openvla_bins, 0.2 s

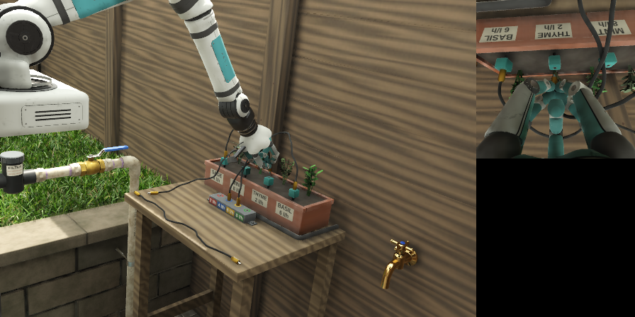R 96 8 1488, 43 62 66, 16 -77 62, 11, tips 0 -15 147, 11 -4 147, 3 4 139, 13 -17 93, -5 -4 140. Camera 1432, 10 -95 -31

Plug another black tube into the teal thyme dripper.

127 131 129 128 128 128 25 128 128 128 128 128 128 128 128 128 128 128 128 128 128 128
